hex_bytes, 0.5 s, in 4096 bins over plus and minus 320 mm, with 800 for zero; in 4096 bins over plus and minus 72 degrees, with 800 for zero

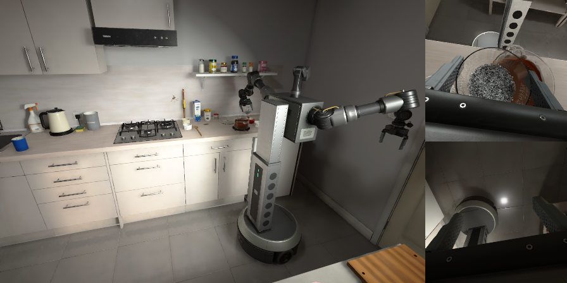R 1189 540 1233, 0 100 0, 34 0 -94, 110. L 356 515 1998, 21 63 -75, -97 6 -23, 99. Base. Camera 1618, 0 40 92, 100 -1 0

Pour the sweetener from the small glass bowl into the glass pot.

80080080080080080000083F8098897BD76EAD5277800800800
